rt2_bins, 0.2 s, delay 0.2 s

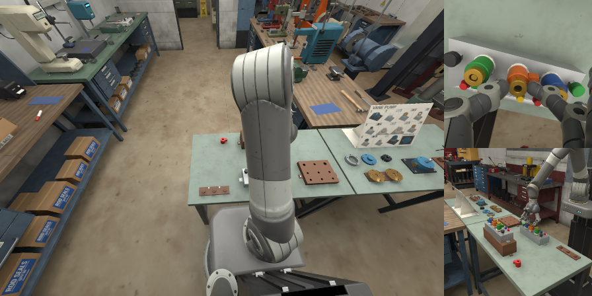R 406 -147 130, 0 0 -100, 18 -98 0, 23, tips 0 -24 176, 30 102 174, 0 22 179, -30 95 176. Base. Camera 13 150 867, 59 -6 -81, -9 -100 0

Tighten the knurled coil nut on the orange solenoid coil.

0 127 128 128 128 128 203 203 128 128 128 128 134 124 128 129 128 128 136 124 128 128 128
